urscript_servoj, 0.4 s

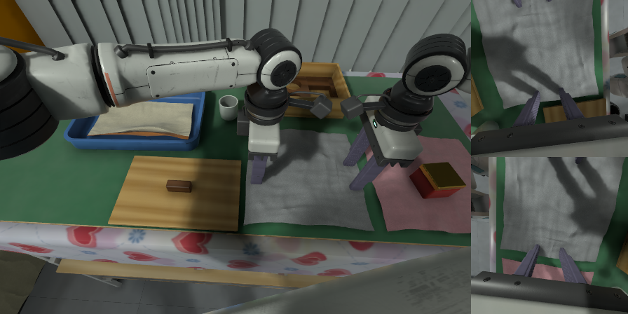R joints 105 75 -114 124 88 -80 -25, 355 -328 28, 0 0 -100, 96 -28 0, 51. L joints 90 -10 -97 72 92 -84 -24, 413 -124 29, 0 0 -100, -96 28 0, 49. Torso joints 397. Base. Head -12 53. Camera 142 -16 458, 58 -13 -80, -22 -98 0
servoj([1.8309, 1.3101, -1.9863, 2.1717, 1.5339, -1.4022, -0.4370]) # right
rq_move(154) # right
servoj([1.5702, -0.1761, -1.6845, 1.2588, 1.6031, -1.4668, -0.4256]) # left
rq_move(158) # left
set_torso([0.397])
set_base([0.000, 0.000, 0.0000])
set_head([-0.2172, 0.9297])

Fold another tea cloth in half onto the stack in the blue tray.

servoj([1.8214, 1.3070, -1.9898, 2.1669, 1.5270, -1.3923, -0.4375]) # right
rq_move(160) # right
servoj([1.5625, -0.1786, -1.6892, 1.2528, 1.5983, -1.4621, -0.4284]) # left
set_base([0.000, 0.000, -0.0001])
